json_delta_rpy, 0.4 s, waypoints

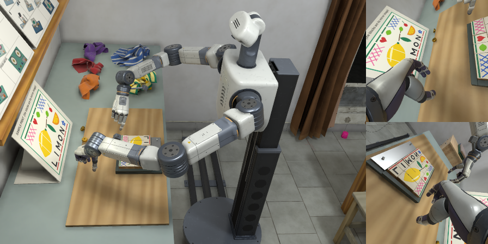R 567 -142 899, 19 0 -98, -4 100 0, 44, tips 15 5 126, 15 83 126, 6 44 74, -10 40 66, -21 39 60. L 684 137 893, 0 0 -100, -57 82 0, 47, tips 15 -16 124, 24 -78 125, 6 -77 126, -10 -40 66, -22 -39 59. Base. Camera 471 1316 2029, -11 -79 -61, -99 8 7

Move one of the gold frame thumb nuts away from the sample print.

{"right": {"position": {"x": 122.5, "y": -40.0, "z": -0.4}, "rotation": {"roll": 0.4, "pitch": -19.7, "yaw": 1.4}, "grip": 0.30, "thumb": {"thumb_x": -0.1, "thumb_y": 11.9, "thumb_z": -1.0}, "index": {"index_x": 0.1, "index_y": -7.2, "index_z": -0.1}, "middle": {"middle_x": 0.0, "middle_y": 0.0, "middle_z": -0.1}, "ring": {"ring_x": -0.1, "ring_y": 0.0, "ring_z": 0.1}, "little": {"little_x": 0.2, "little_y": -0.1, "little_z": 0.0}}, "left": {"position": {"x": 0.2, "y": -0.1, "z": -0.2}, "grip": 0.49, "thumb": {"thumb_x": 0.1, "thumb_y": 0.3, "thumb_z": 0.0}, "index": {"index_x": 0.0, "index_y": -0.5, "index_z": 0.1}, "middle": {"middle_x": 0.0, "middle_y": -0.2, "middle_z": 0.0}, "ring": {"ring_x": 0.0, "ring_y": 0.0, "ring_z": 0.4}, "little": {"little_x": 0.2, "little_y": 0.0, "little_z": 0.1}}, "base": {"forward": 0.0, "left": 0.1, "turn_left": 0.0}}
